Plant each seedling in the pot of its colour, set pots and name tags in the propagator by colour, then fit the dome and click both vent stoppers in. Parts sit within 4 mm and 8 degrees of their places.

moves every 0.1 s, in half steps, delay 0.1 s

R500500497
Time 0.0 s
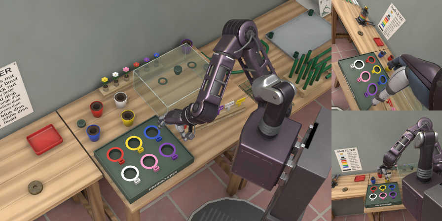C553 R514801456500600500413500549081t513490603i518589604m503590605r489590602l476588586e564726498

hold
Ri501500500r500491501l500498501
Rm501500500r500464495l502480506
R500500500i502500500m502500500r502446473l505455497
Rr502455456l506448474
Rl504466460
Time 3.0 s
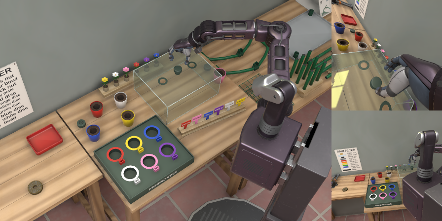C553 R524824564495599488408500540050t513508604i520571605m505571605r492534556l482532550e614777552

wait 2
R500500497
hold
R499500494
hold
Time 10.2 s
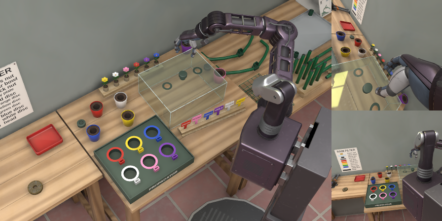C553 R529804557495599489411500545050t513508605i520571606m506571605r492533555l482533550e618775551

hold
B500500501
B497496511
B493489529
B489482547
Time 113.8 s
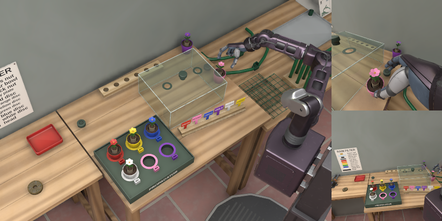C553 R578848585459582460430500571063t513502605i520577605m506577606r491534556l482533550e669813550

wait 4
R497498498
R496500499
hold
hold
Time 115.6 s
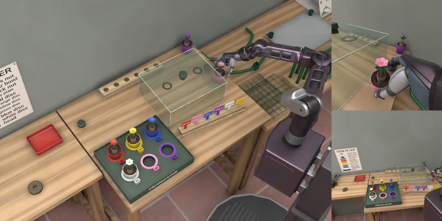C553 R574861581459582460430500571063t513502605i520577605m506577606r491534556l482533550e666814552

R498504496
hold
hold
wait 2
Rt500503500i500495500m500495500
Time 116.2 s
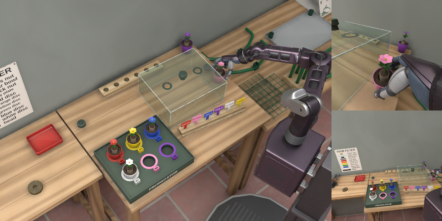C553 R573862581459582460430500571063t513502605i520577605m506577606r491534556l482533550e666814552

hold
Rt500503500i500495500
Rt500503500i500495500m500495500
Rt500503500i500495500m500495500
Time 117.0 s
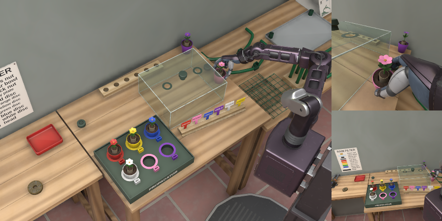C553 R573862581459582460430500571052t513504605i520570605m505569606r491534556l482533550e666814552

hold
R500486497t500508500i500496500
R500464497r500500498l501500498
R500428497i500496500m500496500r500500498
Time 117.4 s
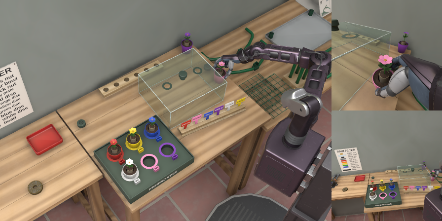C553 R573860581459582460430500571050t512506605i520569605m505569605r491534553l482533548e667814552

R498392499r500500498l500500498
R495364494
R488352483501498498500t501508500r500500498l500500498e490470503
R475354463501496498500e477462507
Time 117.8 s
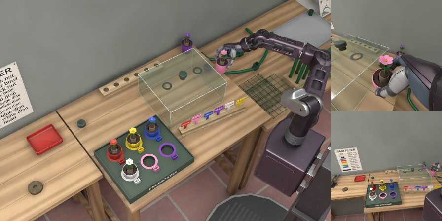C553 R572837580459582460430500571050t512506605i520569606m505568606r492534551l482533546e667811551

R456368439500494500500e466456512
R439398412500492500500
R423434390500490500500r500501499l500501500
R415474378500488500500
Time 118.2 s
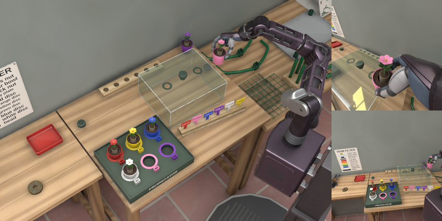C553 R562816565461582458427500568050t513506605i520569606m505568606r492534549l482533544e659802554

R411504373499486502500
R411524373499486502500e430470512
R409532372499486502500
R409532372500488500500r500501499l500501499
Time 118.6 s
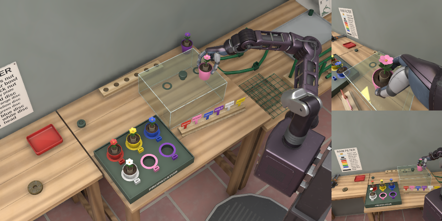C553 R545819541465582455421500561050t513506605i520569606m505568606r492535549l482534544e645796556

R411532373500488500500
R411534373499488502500e384476494
R411534373499486502500e377478483
R412534372499486502500
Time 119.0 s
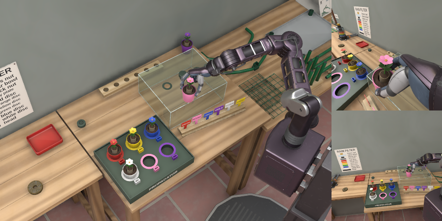C553 R529825517469582452416500554050t513506605i520569606m505568606r492535548l482535544e623792555

R411532373500488500500
R411534376500488500500
R411534376500488500500e368508441
R413538374499488502500e374514431
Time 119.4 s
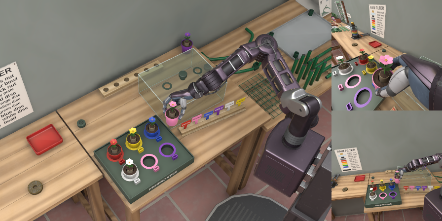C553 R512832493474582449412501547050t513506605i520569606m505568606r492535548l482535544e597792546

R413542374500488503500
R420552388500490503500
R433558407500492503500
R455562437500496500500
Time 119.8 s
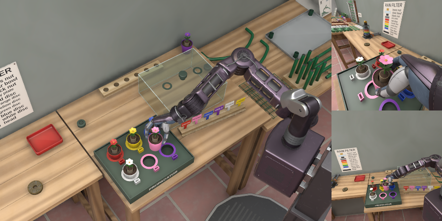C553 R497842471477582448408500540050t513506605i520569606m505568606r492535548l482535544e577797532

R476558469500498500500
R493542492
R499522502
hold
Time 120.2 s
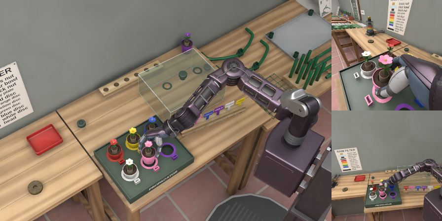C553 R494850467478582447408500539050t513506605i520569606m505568606r492535548l482535544e573804529

R500500500
hold
R501502498
R503518500
R504536498t502508500
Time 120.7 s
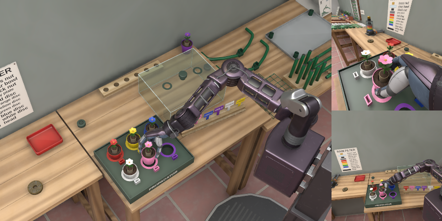C553 R494852467477582447408500539050t513506605i520569606m505568606r492535548l482535544e573805529

R503544500
R501538498
R501522498
hold
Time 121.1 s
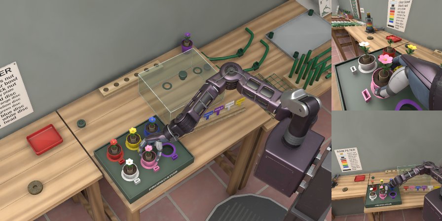C553 R494859467478582447408500539050t514506605i520569606m505568606r492535548l482535544e572810529

hold
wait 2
Rt499508500m500497499
R503500500
hold
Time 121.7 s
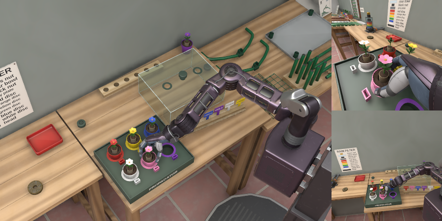C553 R495859467477582447408500539050t513506605i520569606m505568605r492535548l482535544e572810529

hold
hold
Rt501506500i500497500m500497500
Rt500502500i500499500m500499500
Rt500499500i500501500m500501500
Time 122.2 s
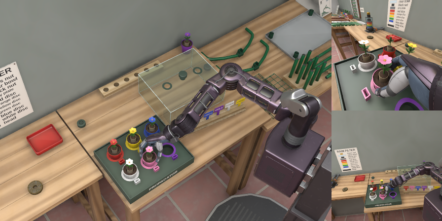C553 R495859467477582447408500539050t513506605i520569606m505568606r492535548l482535544e572810529

Rt500497500i500503500m500503500
Rt500495500i500505500m500505500
Rt500494500i500507500m500508500r500499503l500500502
Rt500498500r500499504l500498504
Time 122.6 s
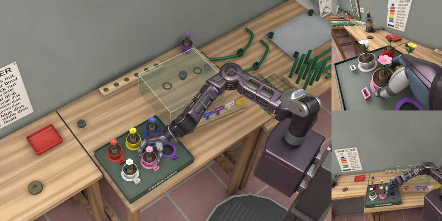C553 R495859467477582447408500539058t513502605i520573606m505572606r492535548l482535544e572810529

Rt500501500r500499503l500499503
R503496500
R505480509r500500502l500500501
R511460521e515462514
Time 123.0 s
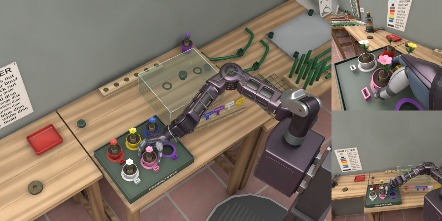C553 R495859467478582447408500539063t513501605i520577606m505577606r492534552l481534547e573810530

R514438528l500500501
R517420531r500499503l501499503
R516404538503506500500
R519398550501514498500r500500502l500500501
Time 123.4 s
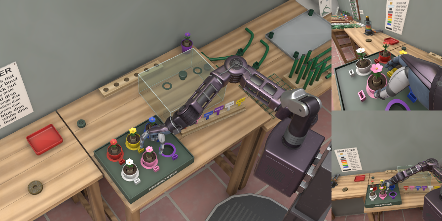C553 R497846473477582447408500540063t513502605i520577606m505577606r492534555l482533549e578798534

R527408579500524500500l500500501
R538428608500532500500
R545452631500540500500
R548472638500542500500e585484550
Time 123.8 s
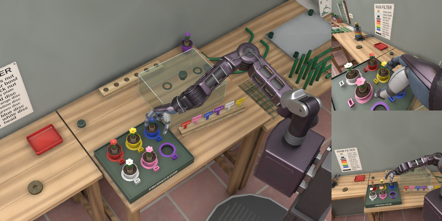C553 R503830490469582452416500555063t513502605i520577606m505577606r492534556l482533550e591790542

R548490641500544500500e584492545
R548500641501544498500
R548504641501544498500
R545504641501544498500
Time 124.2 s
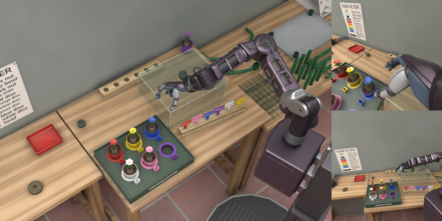C553 R511828518456582463435500576063t513502605i520577606m505577606r492534556l482533551e607790550

R547502642502544501500
R548502641500546500500e561508519
R546502639500544500500
R546502639501544498500
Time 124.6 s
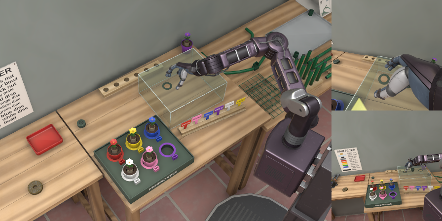C553 R520829546447582477460500592063t513502605i520577606m505577606r492534556l482533551e619792554

R546504639501544498500
R546504639501544498500
R545502638502544501500
R545502641502544501500e510506503
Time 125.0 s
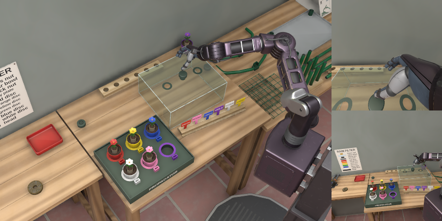C553 R528830574444582492487501599063t513502605i520577606m505578606r492534556l482533551e625795556

R544506640502546501500
R544508640501544498500
R543520637501544498500
R541532633503542500500
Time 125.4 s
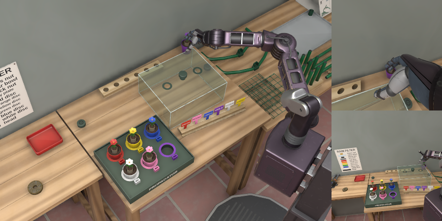C553 R537831602444582509516501599063t513502605i520577606m505578606r492534556l482533551e623797556

R536552611502536501500
R526566584502528501500
R515568547502516501500
R502558517
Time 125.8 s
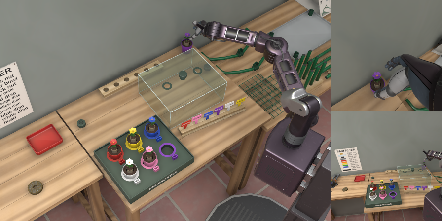C553 R544842622447582521538501593063t513502605i520577606m505578606r492534556l482533551e616804556

R498534499
R498514496
hold
hold
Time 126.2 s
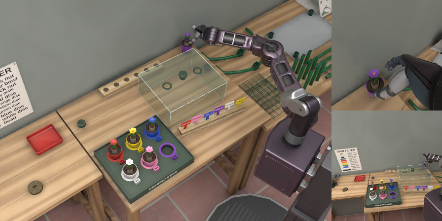C553 R544848624447582522539500592063t513502605i520577606m505578606r492534556l482533551e616806557

hold
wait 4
R495514496500502500500
R491534498
R483552502500502497500
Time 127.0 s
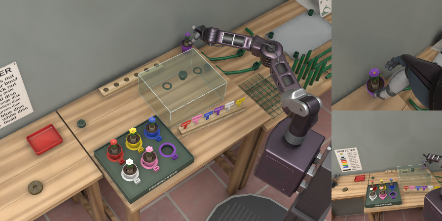C553 R543851624447582523540500592063t513502605i520577606m505578606r492534556l482533551e614807556

R475556506
R474550508
R478540506
R488520503
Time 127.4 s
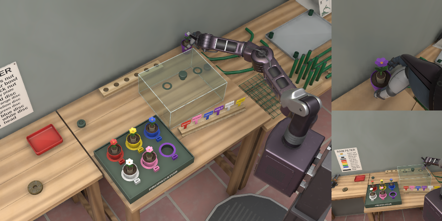C553 R538861625448582522540500592063t513502605i520577606m505578606r492534556l482533551e606814554

hold
R500498497
hold
R501498498
Rt500504500i500496500m500495500
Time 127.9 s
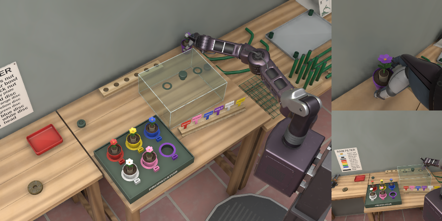C553 R538862626448582523540500592063t513502605i520577606m505578606r492534556l482533551e605815553

hold
Rm500495500
Rt500503500i500496500m500495500
Rt500503500i500496500m500495500
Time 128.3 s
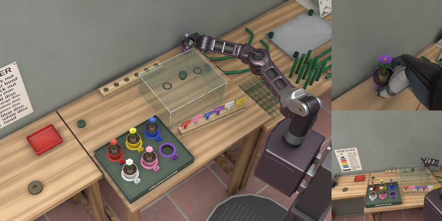C553 R537862626448582523540500592054t513505605i520573606m505572606r492534556l482533551e605815553

Rt500503500i500496500m500495500
Rt500499500i500496500m500499500
Rt500501500i500499500m500499500l500500499
Rt500507500i500498500m500497499r500500498l500500498
Rt500509500m500496499l501500498
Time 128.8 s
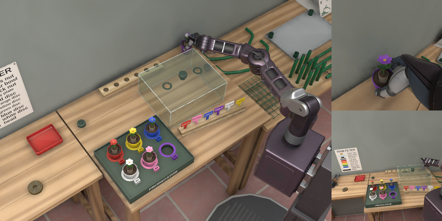C553 R537862626448582523540500592051t513506605i520570606m505569606r492534556l482533550e605815553

R500484497r500500497l501500498
R500460497i499497499m500496499l501500498
R500420497r500500498
R501382496r500500498l500500498
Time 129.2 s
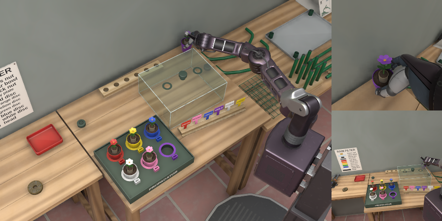C553 R537855626448582523540500592050t513507605i520570605m505569605r492534553l483533547e606811554

R501356496i500497500r500500498l500500498
R501346496
R500366497r500500498l500501498
R500396497
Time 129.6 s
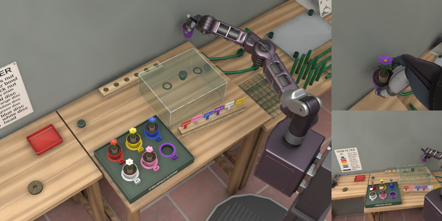C553 R537828625448582523540500592050t513507605i520570605m505569605r492534551l482533545e605799552

R501436498
R500468497r500501499l500501499
hold
hold
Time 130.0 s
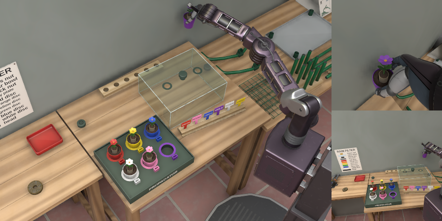C553 R537820626448582523540500592050t513507605i520570605m505569605r492535549l482534544e603796550

hold
Rr499501499 B497502500
R502498497 B489507500
B476515500
B464522501
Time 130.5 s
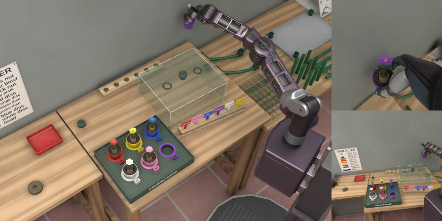C553 R538821624448583522540500592050t513507605i520570605m505569605r491535548l482534544e605796546

B454528501
B448532501
B446533501
B448532501
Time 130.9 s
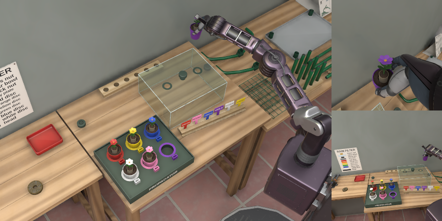C553 R547820601448582523540500592050t513507605i520570605m505569605r491536548l482534544e614796524

B453529501
B459525501
B470518500
B483510500
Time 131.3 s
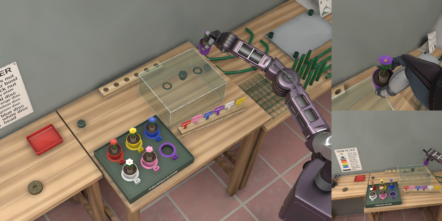C553 R555820580448582523539500592050t513507605i520570605m505569605r491536548l482534544e621796505

hold
hold
Rt502508499
hold
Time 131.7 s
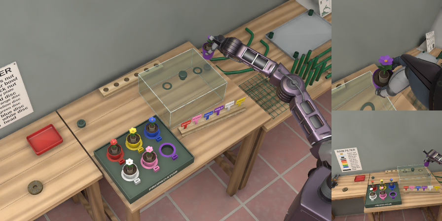C553 R556821579448582522539500592050t513507605i520570605m505569605r491536548l482534544e622796504

hold
hold
Rt500507500
hold
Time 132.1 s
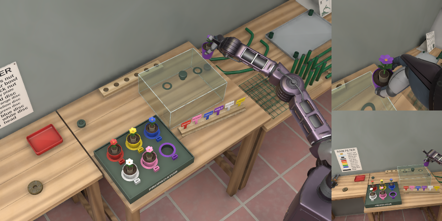C553 R556820578448582522539500592050t514507604i520570605m505569605r491536548l482534544e622796504

hold
R495482484500498500500
R488468466500496500500
R473468431500490500500
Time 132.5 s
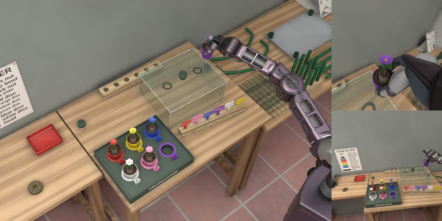C553 R555818576448582522538500592050t514507604i520570605m505569605r491536548l482534544e623794504

R459482400500484500500
R447498373500480500500t499507500m500496500
R441510364500478500500
R439518360500478500500e501478493
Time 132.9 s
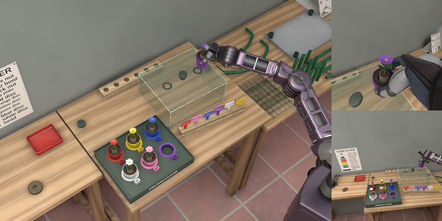C553 R546817555446582516528499596050t513507604i520570605m505569605r491536548l482534544e628791504

R439524360500478500500e487468485
R439526360500478500500e474466478
R441528361500478500500e469480478
R441528361499478502500e457484474
